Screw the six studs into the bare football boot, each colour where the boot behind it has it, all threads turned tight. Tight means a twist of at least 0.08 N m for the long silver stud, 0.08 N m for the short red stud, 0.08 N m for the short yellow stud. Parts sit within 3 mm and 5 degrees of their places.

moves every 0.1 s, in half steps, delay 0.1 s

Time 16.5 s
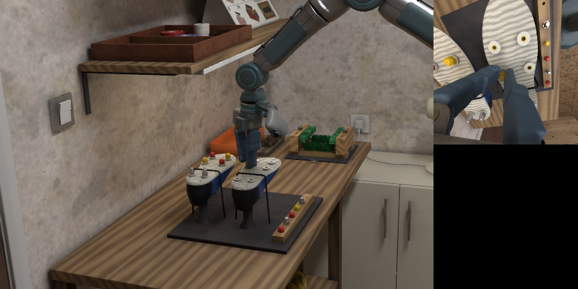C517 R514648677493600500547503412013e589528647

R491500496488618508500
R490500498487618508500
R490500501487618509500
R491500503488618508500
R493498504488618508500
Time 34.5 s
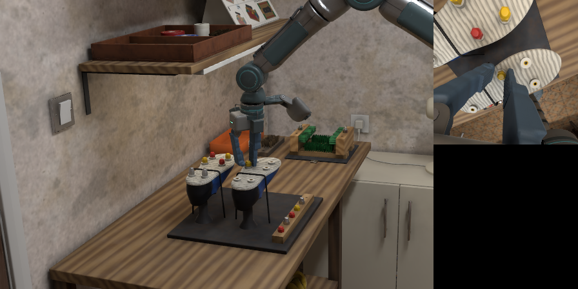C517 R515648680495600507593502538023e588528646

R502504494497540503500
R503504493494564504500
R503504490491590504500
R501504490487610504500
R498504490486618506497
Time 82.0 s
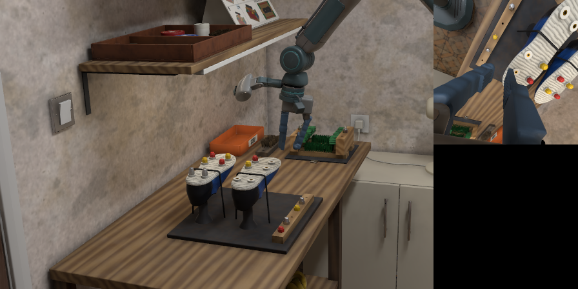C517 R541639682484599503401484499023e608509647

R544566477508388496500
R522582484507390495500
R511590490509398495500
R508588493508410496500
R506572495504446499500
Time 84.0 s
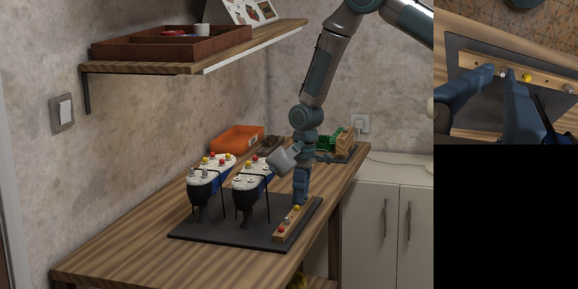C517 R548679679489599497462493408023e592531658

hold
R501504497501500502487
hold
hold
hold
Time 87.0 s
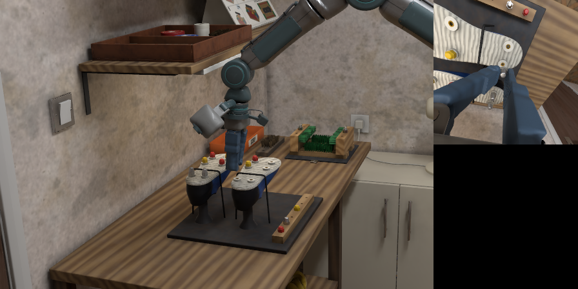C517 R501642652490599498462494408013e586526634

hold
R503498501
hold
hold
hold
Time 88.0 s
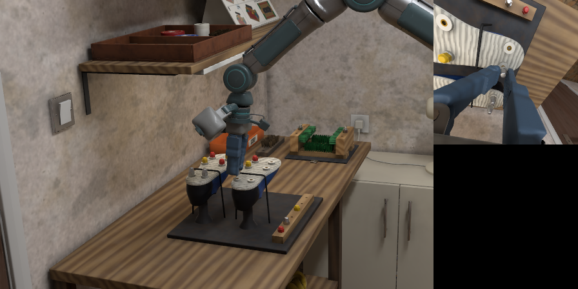C517 R501646653488599494462490408013e585528636

R504508498
R504506498
R502504499500500500505
R502504499
hold
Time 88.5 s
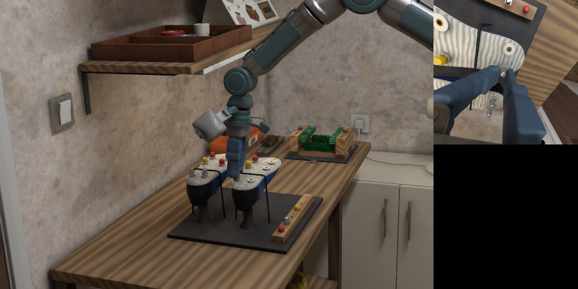C517 R501647652487599494462489408012e585529636

hold
hold
hold
R500504504496548502500
R500504509493598504500
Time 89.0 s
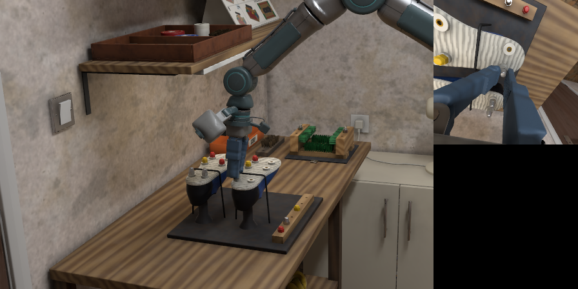C517 R501647653487599494458489410012e584529636

R501504512491616504500
R505504512492616504500
R507504512491616505500
R510504510493616504500
R512504508492616504507
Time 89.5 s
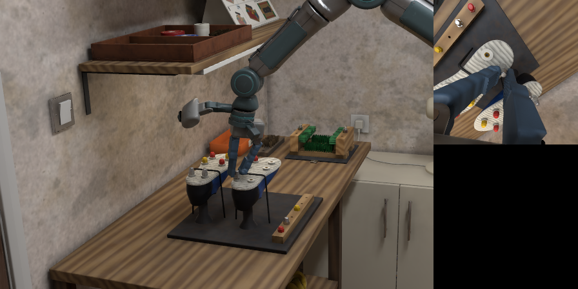C517 R502647655481598502402481496012e586526635

R514506507493614504500
R515506504493614503500
R516506501491616502500
R516506500490616502500
R515506497490612502500
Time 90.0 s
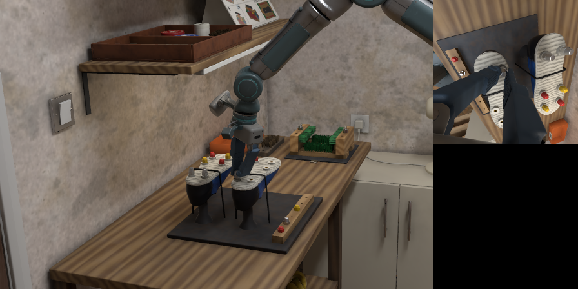C517 R505647656486598513452482586012e586525632

R511506497494574500500
R508506499498528500500
hold
hold
R496500500494500498511
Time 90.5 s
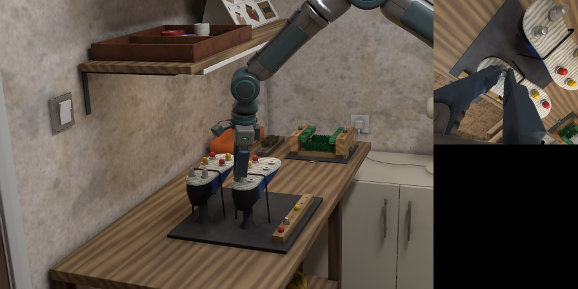C517 R506647656490598514493485599012e586526631

R488496500490496496500
R484494502494482498500
R490494502502464498500
R496488498506430498500
R495484493508398499500
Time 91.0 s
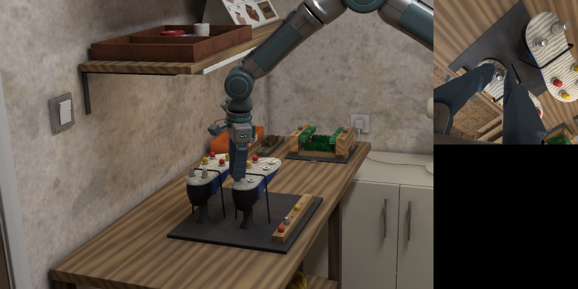C517 R503647656491599509472488595023e584528633

R494488492509386498500
R496494491509384496500
R497496492508382497500
R499498488508382497500
R501498488509384496500
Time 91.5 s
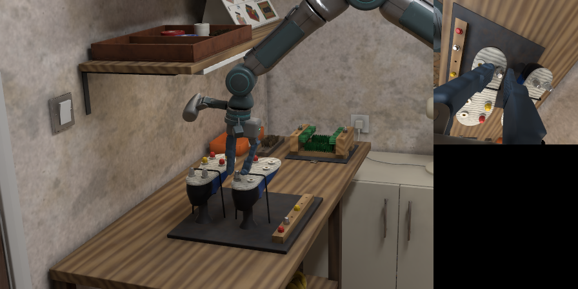C517 R501645654486599505403485518023e586526633

R504498487509384496500
R506498488508382496500
R511498491507382496500
R511498492506384497500
R511498494507384495500
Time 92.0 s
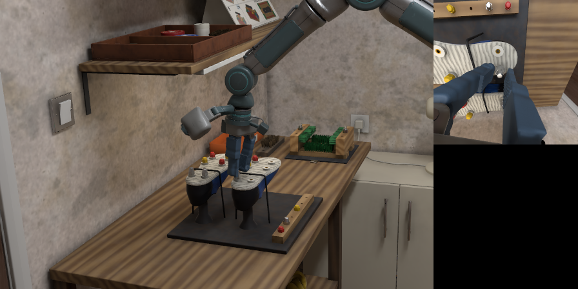C517 R502645651488599499441492420023e586526633

R512498497508384494500
R513498500509384497500
R514498502509382495500
R514498504509382495500
R511498504508384495500
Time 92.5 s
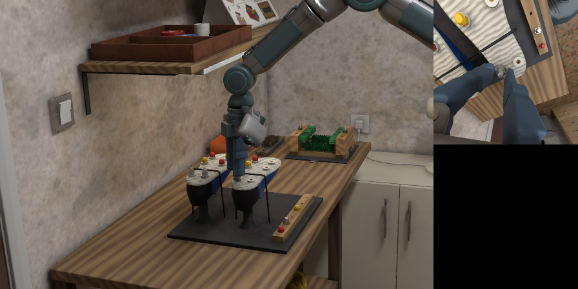C517 R505645651494600498546501411023e585527634

R510498507509384494500
R508498509510384496500
R506498510510384497500
R503502512511384495500
R501506510510388495500
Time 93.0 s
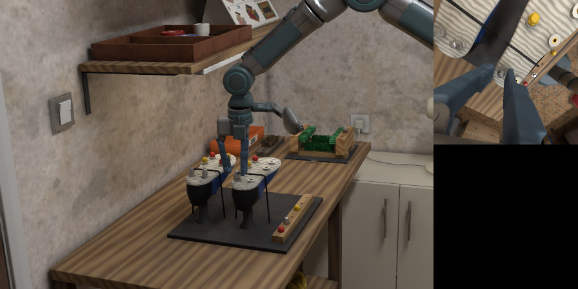C517 R507646653497600502600503491023e585527634

R497512506508414497500
R496512501505444498500
R498508499503472499500
hold
hold
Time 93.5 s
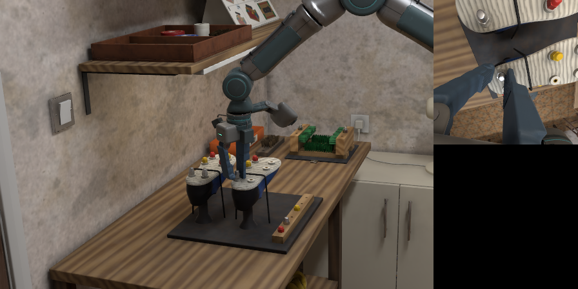C517 R506648655497600506582499557023e583529633

R501498498500508500486
R501498498500516500500
R501498496499538502500
R501500494495564504500
R503500490491590505500
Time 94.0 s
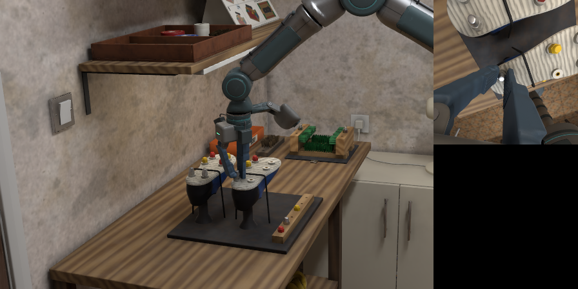C517 R506648655497600506592500539014e583529633

R501500490490610505500
R500500490491618505495
R497500490490620505500
R495500491489618505500
R495500491489618506500
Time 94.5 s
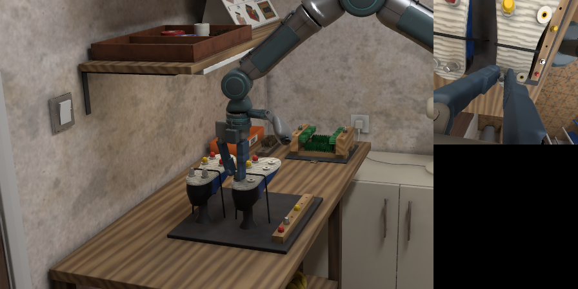C517 R506648653497600501580502441014e583530634

R493498493490620506500
R492498494490618507500
R493498497491618507500
R492498499491618507500
R492498501491618507500
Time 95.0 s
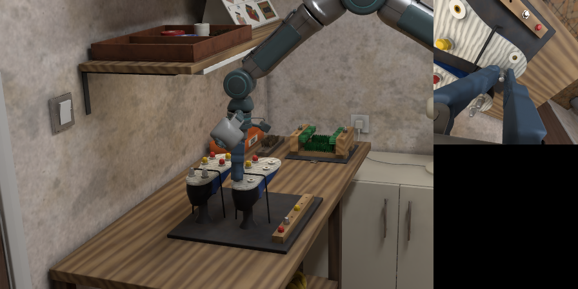C517 R504648652492600498493497400014e584529634

R492498503490618508500
R493498504490616507500
R496498507492616506500
R498498508493616505500
R500498508492616506500
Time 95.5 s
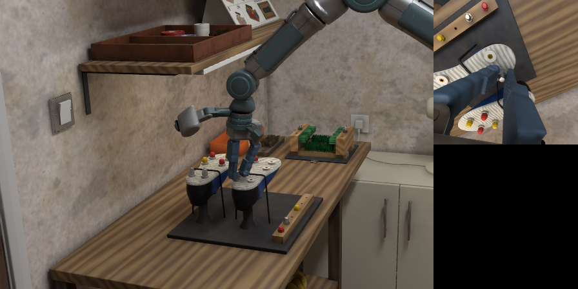C517 R502648653487599502404487473014e585528634

R502498508492618506500
R503498508491618506500
R505500507491616504500
R506500505492616503500
R509500505492618503500
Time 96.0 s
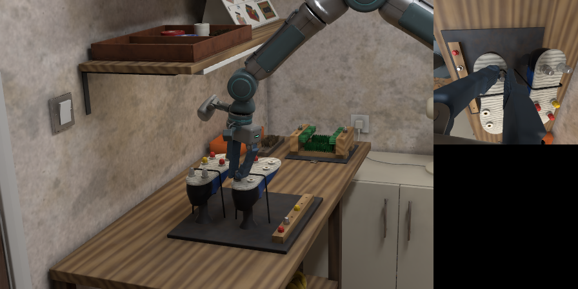C517 R503648655488599508435486575014e585527633

R508500502491610504500
R506500500495568503500
hold
hold
hold
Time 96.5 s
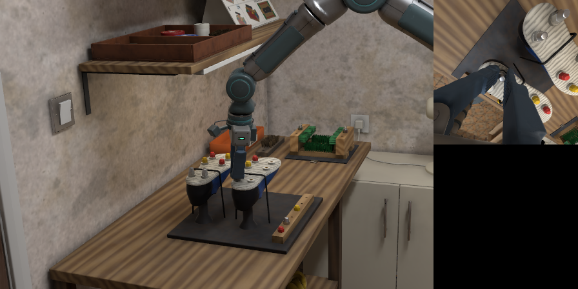C517 R504648656491599510493489599014e584528632

R502498500498500500510
R502496502500496500509
R500492504502482498500
R498486504502464498500
R496484500504430498500
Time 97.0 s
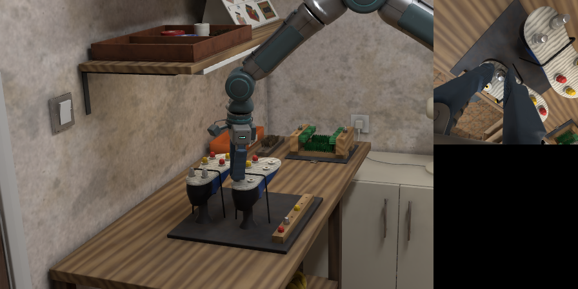C517 R503648656491599509483489598023e584528633

R495484495508398497500
R494488492509386497500
R494494490509384496500
R496496489508382497500
R499498488508382497500
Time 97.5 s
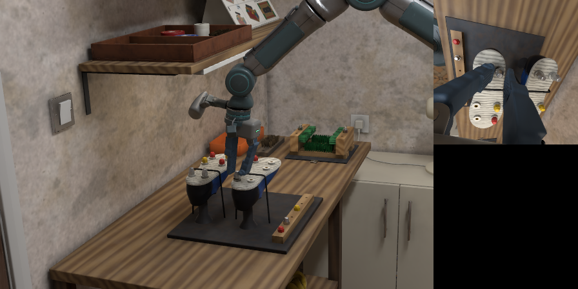C517 R501645655487599507415485550023e585526633

R502498490508382499500
R506498489508384498500
R506496488508384496500
R509498490509382496500
R511498492509382496500
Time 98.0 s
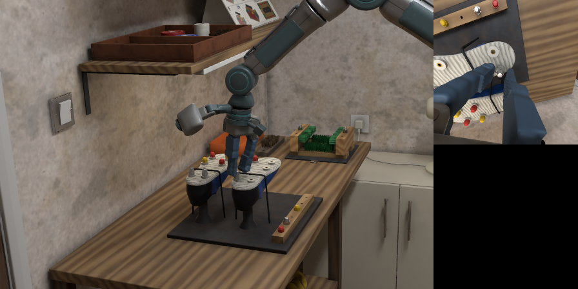C517 R502645652487599500424490435023e586526634

R513498495508384494500
R512498497508384494500
R514498497507384495500
R514498500508384495500
R514498504509384495500
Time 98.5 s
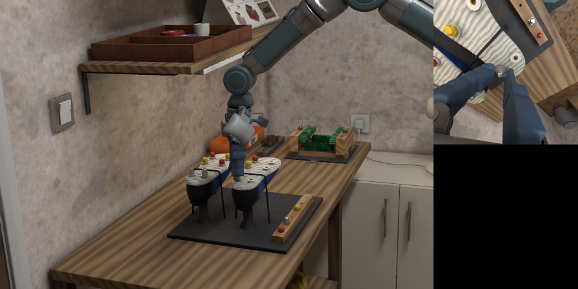C517 R505645651493600497525499403023e585527634

R511498506510382495500
R510498507509382497500
R508498509509384495500
R506498510510384494500
R501502510511384495500
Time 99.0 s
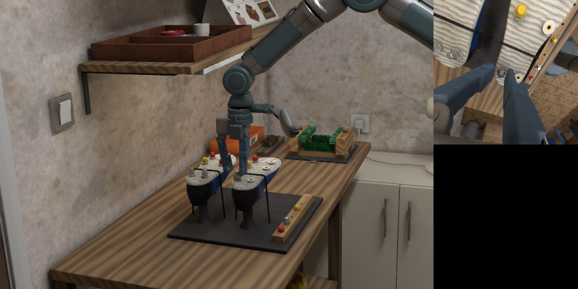C517 R507646653497600502598503480023e585527634

R501508510510388497500
R497512506507414497500
R496512501505444498500
R498506499504472500500
R501500498
